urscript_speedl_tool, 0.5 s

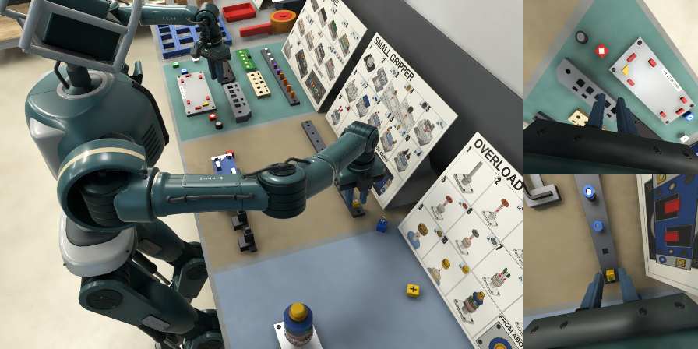R 177 900 828, 0 100 0, 96 -1 27, 27. L -203 828 1329, 0 100 0, -72 0 69, 20. Base. Camera 938, -5 69 72, 100 7 0

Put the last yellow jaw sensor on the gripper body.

speedl(in_tool([0.001, 0.001, 0.001, 0.00, 0.00, 0.00]), a=5) # right
rq_move(251) # right
speedl(in_tool([0.000, 0.000, 0.000, 0.00, 0.00, 0.00]), a=5) # left
rq_move(209) # left
set_base([0.000, 0.000, 0.000])
